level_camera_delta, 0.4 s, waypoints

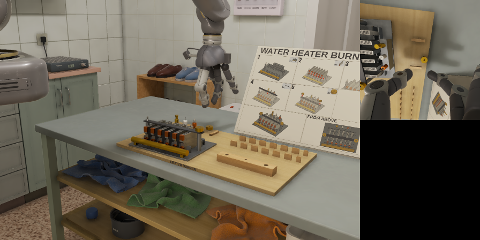R 100 267 1141, -1 100 -1, 57 1 82, 33, tips 0 -29 176, 30 123 158, 0 27 178, -30 125 157. Base. Camera 389, 0 28 96, 100 -1 0

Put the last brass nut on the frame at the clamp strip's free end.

R504550517501498499501t500501500i500502498m500500500r500500500 B500500500
